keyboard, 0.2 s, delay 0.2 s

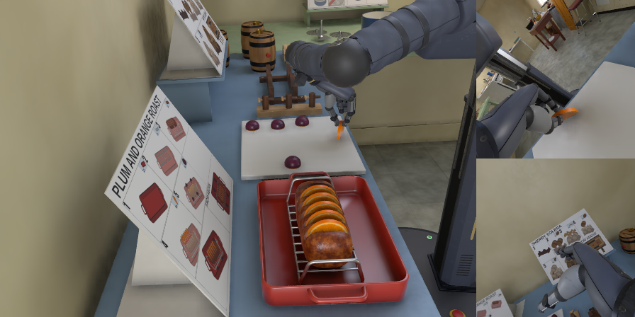R 134 161 1424, -53 35 -77, -83 -5 55, 96, tips 15 -12 123, 21 106 124, 4 106 125, -13 107 122, -28 104 102. L 252 529 1101, 10 99 6, -96 7 29, 0, tips 15 -38 124, 16 -56 125, 6 -44 71, -10 -41 63, -21 -40 57. Base. Camera 591, -3 50 87, 100 6 0

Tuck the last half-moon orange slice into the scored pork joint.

L> a9 r12 s26 q6 index 0 1 1 middle 0 0 -2 ring 0 0 -1 little 0 0 -1
